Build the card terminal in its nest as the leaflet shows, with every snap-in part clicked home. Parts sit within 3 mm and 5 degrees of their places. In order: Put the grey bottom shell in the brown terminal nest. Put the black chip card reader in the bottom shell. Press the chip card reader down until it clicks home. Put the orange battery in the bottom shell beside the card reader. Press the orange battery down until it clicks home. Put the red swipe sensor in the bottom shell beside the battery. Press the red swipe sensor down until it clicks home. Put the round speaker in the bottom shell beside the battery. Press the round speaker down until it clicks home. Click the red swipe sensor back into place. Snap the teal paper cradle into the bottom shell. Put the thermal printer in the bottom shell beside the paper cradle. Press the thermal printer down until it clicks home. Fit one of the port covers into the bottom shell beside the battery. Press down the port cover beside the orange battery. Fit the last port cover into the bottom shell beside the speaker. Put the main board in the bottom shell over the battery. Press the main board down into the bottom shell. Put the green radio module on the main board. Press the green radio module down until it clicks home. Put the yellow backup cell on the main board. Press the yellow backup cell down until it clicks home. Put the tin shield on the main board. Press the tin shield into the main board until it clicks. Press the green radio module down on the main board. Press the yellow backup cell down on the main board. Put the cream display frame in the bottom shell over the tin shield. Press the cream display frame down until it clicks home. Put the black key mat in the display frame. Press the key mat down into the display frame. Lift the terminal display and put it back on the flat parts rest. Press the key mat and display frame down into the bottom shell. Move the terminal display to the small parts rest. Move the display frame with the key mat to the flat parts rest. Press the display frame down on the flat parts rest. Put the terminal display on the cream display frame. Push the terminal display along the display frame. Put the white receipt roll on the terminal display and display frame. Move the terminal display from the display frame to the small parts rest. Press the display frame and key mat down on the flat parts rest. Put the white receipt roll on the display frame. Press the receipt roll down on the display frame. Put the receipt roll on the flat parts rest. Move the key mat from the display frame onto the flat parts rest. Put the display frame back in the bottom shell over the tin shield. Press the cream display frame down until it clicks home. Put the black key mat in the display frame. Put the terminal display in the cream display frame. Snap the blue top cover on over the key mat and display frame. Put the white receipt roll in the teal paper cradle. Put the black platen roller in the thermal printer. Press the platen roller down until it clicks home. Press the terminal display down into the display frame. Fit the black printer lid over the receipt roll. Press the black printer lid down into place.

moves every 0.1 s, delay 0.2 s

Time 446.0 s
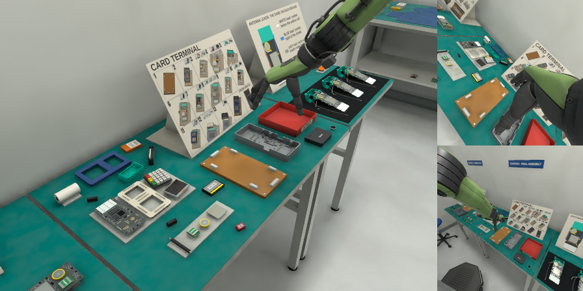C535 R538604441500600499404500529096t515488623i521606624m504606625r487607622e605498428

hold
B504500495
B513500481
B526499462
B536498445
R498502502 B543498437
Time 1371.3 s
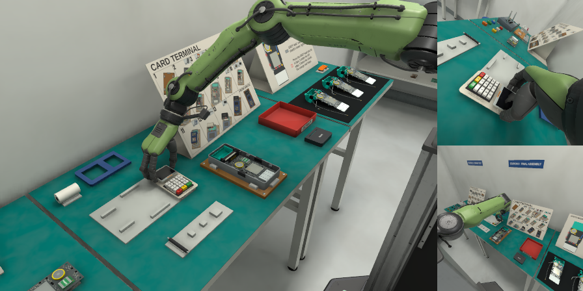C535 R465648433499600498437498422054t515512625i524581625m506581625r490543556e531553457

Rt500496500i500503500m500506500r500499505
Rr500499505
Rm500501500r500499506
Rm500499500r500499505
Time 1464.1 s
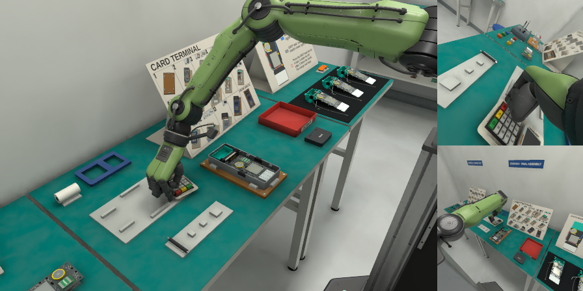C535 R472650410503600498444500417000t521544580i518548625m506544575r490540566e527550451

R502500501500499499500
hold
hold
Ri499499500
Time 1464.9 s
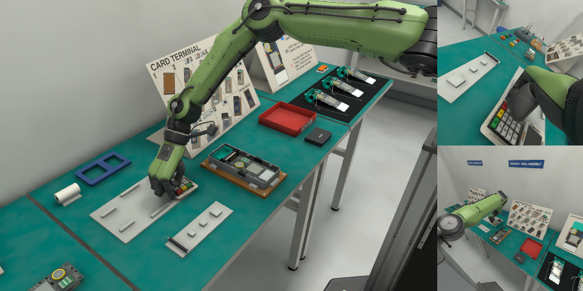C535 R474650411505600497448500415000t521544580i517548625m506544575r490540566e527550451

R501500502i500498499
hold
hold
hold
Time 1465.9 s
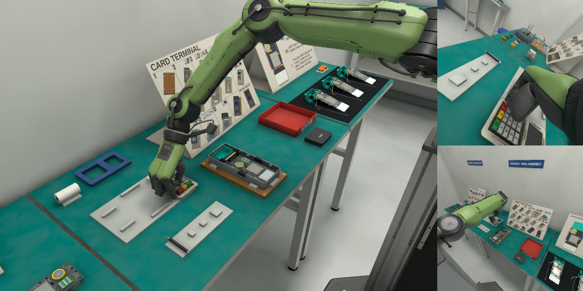C535 R474650412506600496449500414000t521544580i517547624m506544575r490540566e527551452

hold
R500499499
R499498498
R499498498
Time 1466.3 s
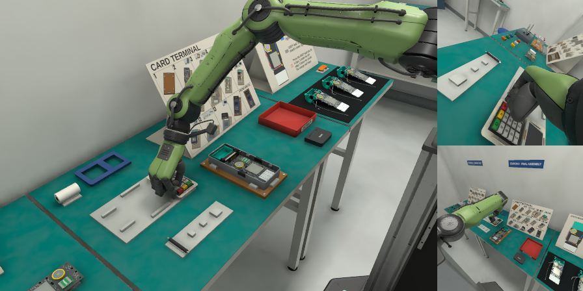C535 R474650412506600496449500414000t521544580i518546624m506544575r490540566e527551452

hold
R500499499i500502501
hold
hold
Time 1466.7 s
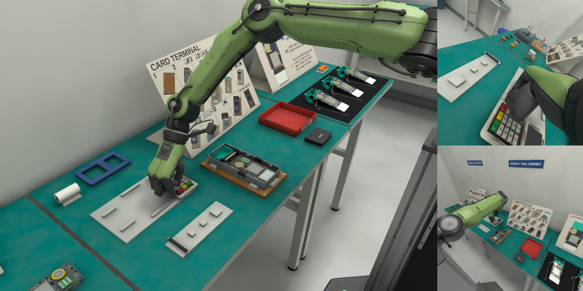C535 R474650411506600496449500414000t521544580i518546624m506544575r490540566e527550451

hold
hold
R500495500e500494500
R500486500e500486500
R501478500e500479500
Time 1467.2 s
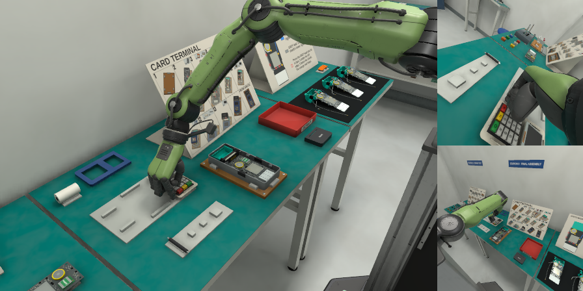C535 R474650411506600496449500414000t521544580i518547624m506544575r490540566e527550451

R502475500e500476500
R501476500e500477500
R501481500e500480501
R501490500
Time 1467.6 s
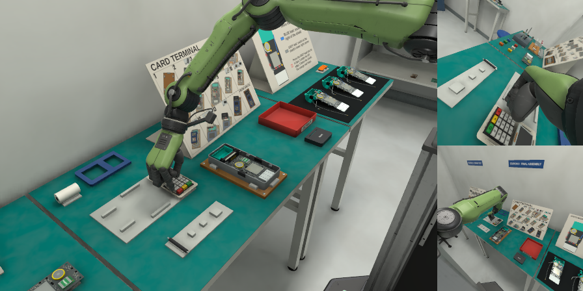C535 R474641411506600496449500414000t521544580i518547624m506544575r490540566e527543451

hold
hold
hold
hold
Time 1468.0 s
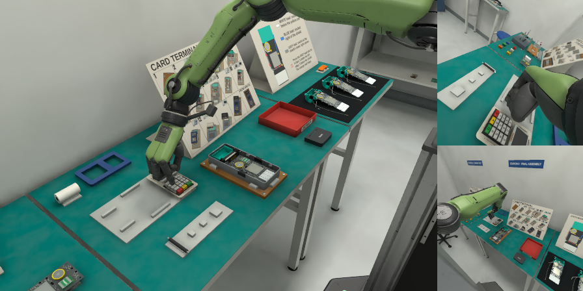C535 R474637411506600496449500414000t521544580i518547624m506544575r490540566e527538451

R500499500
Rt500501505i499506502m500500502
Rt498495525i499524505m499502518
Rt496473541i501539504m498519539
Rt495449535i503543500m499551545
Rt496454517i505533496m501553530
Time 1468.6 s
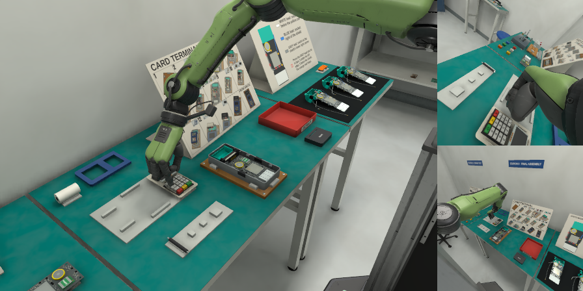C535 R474637411506600496449500414000t521544590i517556627m506543581r490540566e527538451

Rt498471501i506520496m502535509
Rt499488497i504510497m501518499
hold
hold
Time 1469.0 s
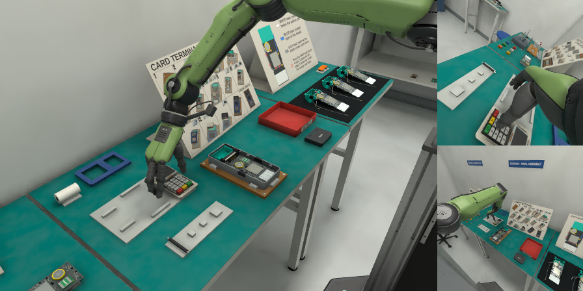C535 R474637411506600496449500414091t515493625i522602626m506597626r490540566e527538451

Rm500502500 B503500499
B511500497
B522500492
B533499485
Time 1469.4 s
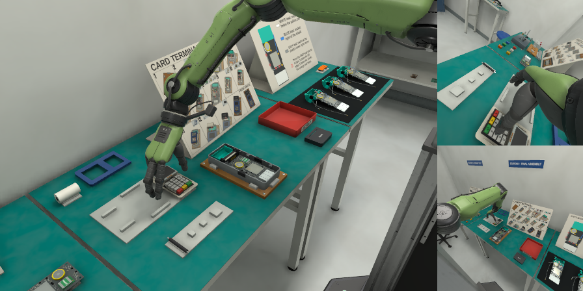C535 R474637411506600496449500414096t515488623i524606624m506606625r490540566e526538451

R498501497501500500500 B543499478
R499501500 B552498476
B559498475
B565497474
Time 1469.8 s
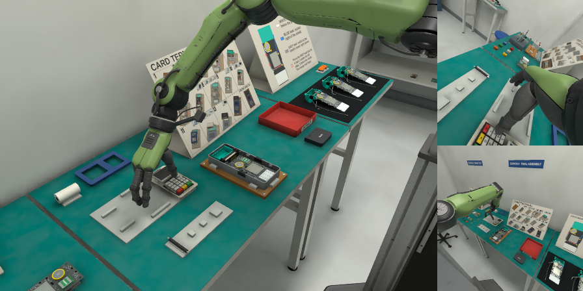C535 R466637404506600496448500414096t515487623i524606624m506606625r490540566e519538443

B569497475
B571497475
B570497477
B568497478
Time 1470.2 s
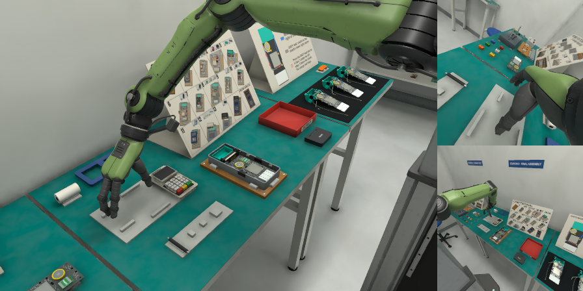C535 R450637395506600496443500418096t515487623i524606624m506606625r490540566e506538430

B564497480
R501499500 B559497484
B552497487
B543498491
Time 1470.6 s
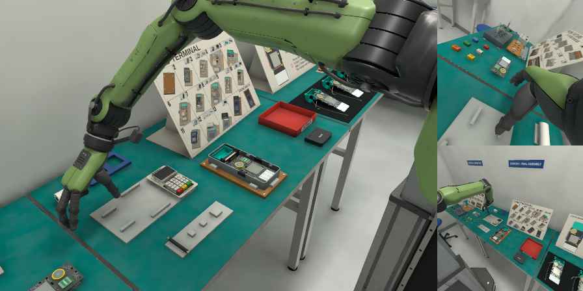C535 R432637386506600496438500422096t515487623i524606624m506606625r490540566e490538418

B532498495
B521498498
B510498500
hold
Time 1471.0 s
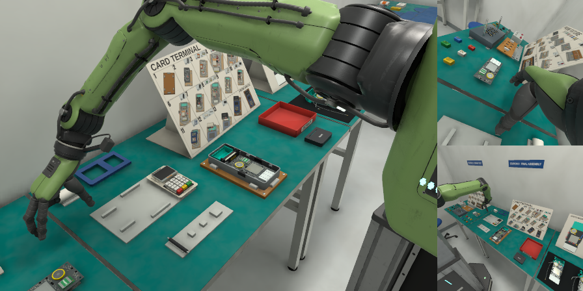C535 R420638379506600496435501424096t515487623i524606624m506606625r490540566e479538409

hold
R501499500
hold
hold
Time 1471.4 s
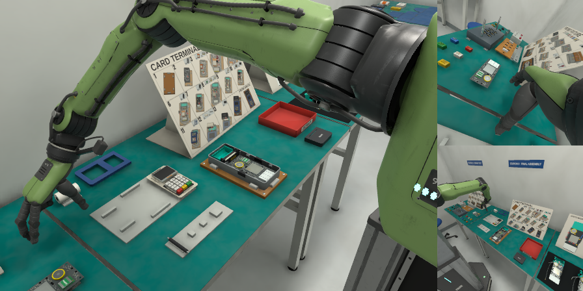C535 R418637377506600496435500424096t515487623i524606624m506606625r490540566e477538407

hold
hold
hold
hold
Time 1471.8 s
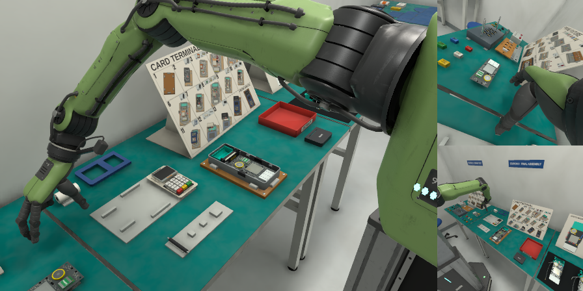C535 R418637378506600496435500424096t515487623i524606624m506606625r490540566e477538408

hold
B500500500
hold
hold
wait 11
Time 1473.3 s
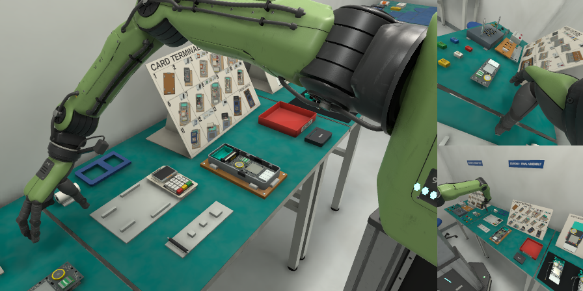C535 R418637378506600496435500424096t515487623i524606624m506606625r490540566e477538408

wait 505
R497497506t500503501i500497501m500497500
R492493514t500506501i500494501m500495500
R488489524501500501500t500506501m500494500
R485485530t500507502i500497501m500498501r500500499
R485482533501500502500t500504500i500497500m500497500r500500499
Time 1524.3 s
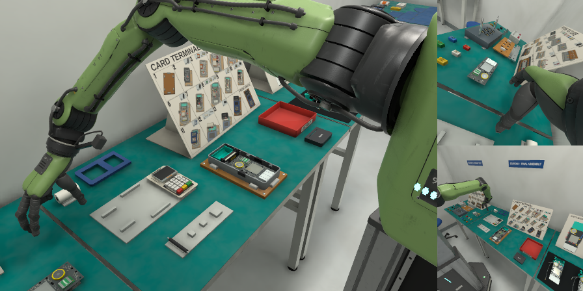C535 R416635382505600496435500424094t515492624i524601625m506603625r490540566e477538408

R486479533502500502500t500504500i500498500
R489478533t500506501i500497501m500496500r500500498
R491476533502499501500t500504500i500496500m500495500r500500501
R493476533m500495500r500500501
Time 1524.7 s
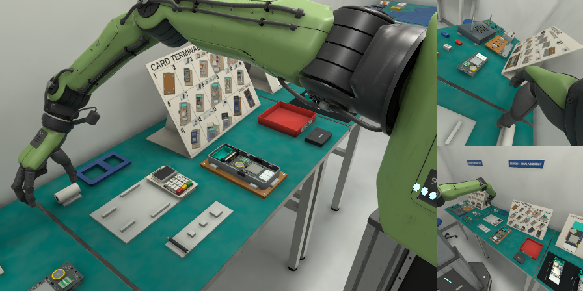C535 R409628395503600498435500424085t515498625i524597626m506599625r490540565e478538408

R494475532501500501500i500499499m500495500
R496479526501500501500t500502499i500497499m500496500
R498484518502500501500t500502500i500499500m500498500
R500491509t500501500i500497500m500498500
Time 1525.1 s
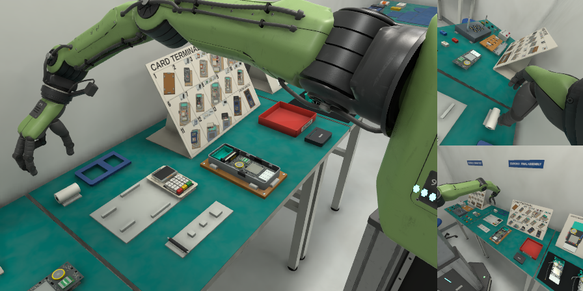C535 R406618409501600499435500424076t515502625i524594625m506593625r490540566e477538408

hold
Ri500499500
hold
hold
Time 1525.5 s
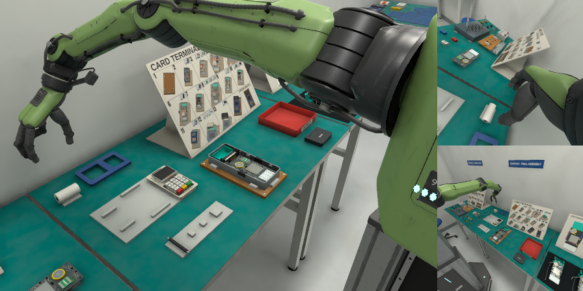C535 R406615412501600500436501424072t515503625i523590625m506590625r490540566e477538407

R501504499
R501511499e501510501
R500519500e501518501
R499526501e501524501
R499528501e501525501
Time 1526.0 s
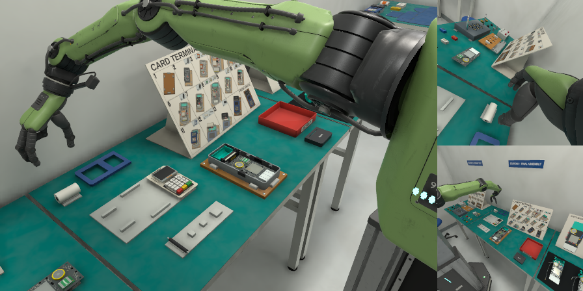C535 R406618412501600501435501424072t515503625i523591625m506590625r490540566e477539408

R500527500e501524501
R500524500e501524501
R500524500e501523501
R499523500e500523501
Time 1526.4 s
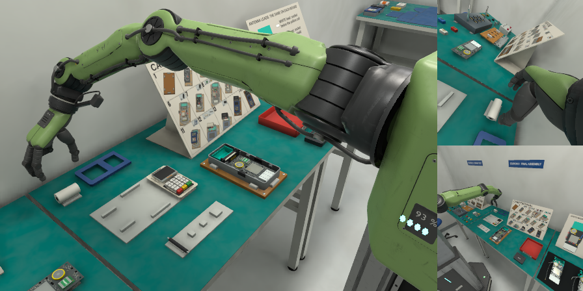C535 R406629412500600501435501424072t515503625i523591625m506590625r490540566e478550408

R499523500e500523500
R499520500e500523500
R500514500e499519499
hold
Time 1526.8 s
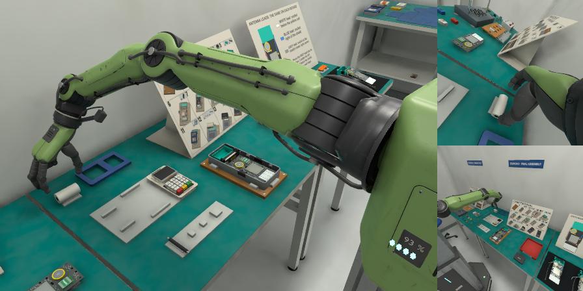C535 R406639412500600501435501424072t515503625i523591625m506590625r490540566e478560408

hold
hold
hold
R500501500
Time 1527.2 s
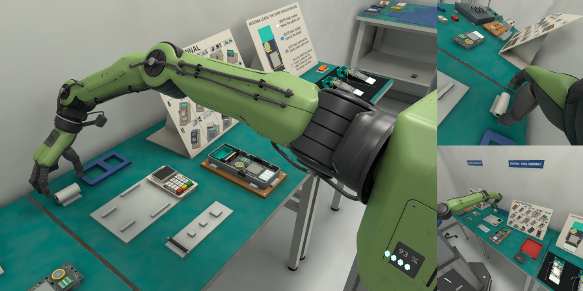C535 R406641412501600501436501424072t515503625i523591625m506590625r490540566e477564407

hold
hold
hold
R500502500
R500503500
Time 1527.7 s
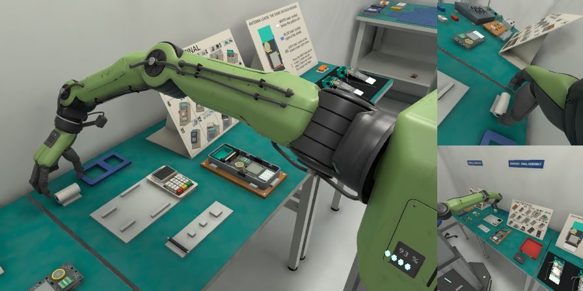C535 R406641412501600501435501424072t515503625i523591625m506590625r490540566e477564408

R500503500
R500502499e500503500
R501504499
R500505500e500506500
